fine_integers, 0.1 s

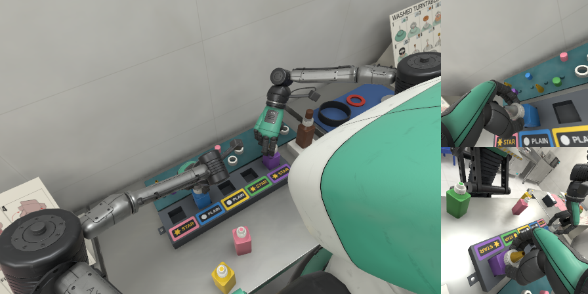R 481 -184 121, 0 -1 -100, -54 84 -1, 27, tips 15 26 124, 24 68 125, 6 68 125, -10 40 63, -21 39 57. L 481 86 121, 0 0 -100, -95 -31 0, 27, tips 16 -26 124, 24 -68 125, 7 -69 125, -10 -40 63, -21 -39 57. Base. Camera 45 194 776, 61 -27 -74, -50 -86 -10
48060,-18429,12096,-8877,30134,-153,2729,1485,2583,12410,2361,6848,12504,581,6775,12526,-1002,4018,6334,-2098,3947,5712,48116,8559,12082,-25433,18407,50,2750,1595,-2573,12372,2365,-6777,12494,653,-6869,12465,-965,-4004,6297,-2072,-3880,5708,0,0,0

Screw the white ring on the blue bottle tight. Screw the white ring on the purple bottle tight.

47976,-18519,12158,-364,31417,-18,1245,1587,3913,12034,2300,6044,12302,583,6026,12301,-1005,4023,6096,-2048,3943,5588,48022,8647,12046,-19660,24624,73,1293,1654,-4068,11943,2252,-5995,12308,640,-6131,12211,-969,-4010,6056,-2016,-3984,5455,-8,3,0
